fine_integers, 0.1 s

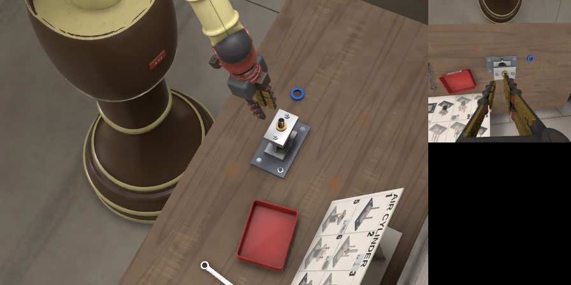R 570 12 252, 18 12 -98, -24 97 8, 21. Camera 1104 -602 1767, -34 28 -90, 75 66 -8
56990,1223,25163,-3380,29244,1538,2076

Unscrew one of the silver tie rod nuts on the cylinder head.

57999,5218,23894,-8349,29224,641,2077
